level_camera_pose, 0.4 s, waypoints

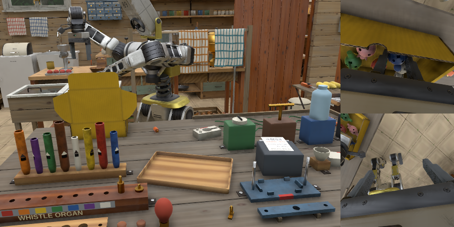R -453 154 1458, 0 100 0, -81 0 58, 110. L -291 433 1246, 11 96 -25, 99 -8 13, 37. Base. Camera 469, -1 30 95, 100 2 0
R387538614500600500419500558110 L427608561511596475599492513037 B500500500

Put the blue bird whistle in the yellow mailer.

R387538615 L427610561511596475599492513052
